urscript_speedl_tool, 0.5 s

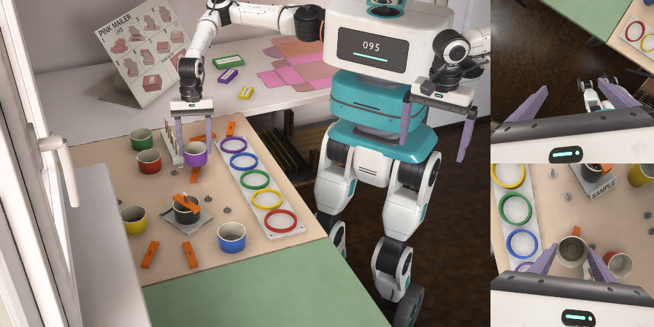R -183 1001 1498, 0 98 -21, -100 -1 -8, 74. L 426 781 1157, 0 100 0, -84 0 55, 128. Base. Camera 1079, -2 58 82, 100 3 0

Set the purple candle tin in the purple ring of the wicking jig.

speedl(in_tool([-0.156, -0.182, -0.030, 0.00, 0.00, 0.00]), a=5) # right
rq_move(119) # right
speedl(in_tool([0.000, 0.000, 0.000, 0.00, 0.00, 0.00]), a=5) # left
rq_move(0) # left
set_base([0.000, 0.000, 0.000])
